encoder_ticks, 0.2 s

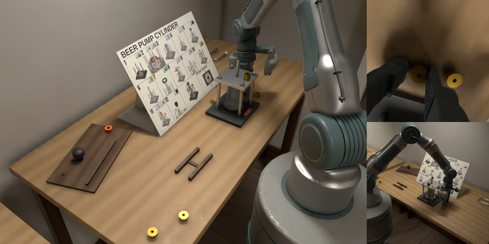R joints 36 38 102 -9 45 -136, 447 -333 17, -13 -4 -99, -95 -28 13, 31. Torso joints 125. Base. Camera -65 611 695, 52 -58 -62, -75 -66 0
2455,2479,3213,1950,2557,504,31,125,0,0,2048

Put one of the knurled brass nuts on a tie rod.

2455,2482,3214,1950,2552,506,31,125,0,0,2048
